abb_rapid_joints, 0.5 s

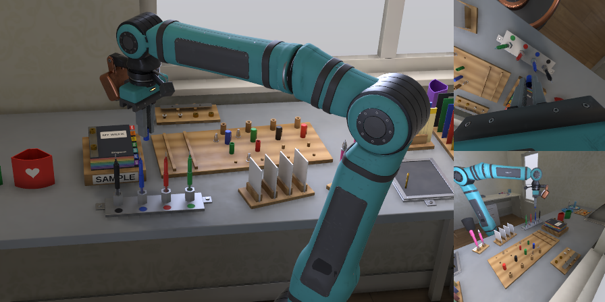R joints -67 -17 112 0 86 3, 226 382 201, 0 -1 -100, -90 44 -1, 12. Camera -1189 -23 1047, 84 13 -52, 17 -98 3
MoveAbsJ [-66.9,-17.3,111.5,-0.5,86.4,2.9], vmax, fine, tool0;
g_MoveTo 11.8;

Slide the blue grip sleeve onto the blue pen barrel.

MoveAbsJ [-68.5,-16.7,113.0,0.1,84.2,4.6], vmax, fine, tool0;
g_MoveTo 0.0;
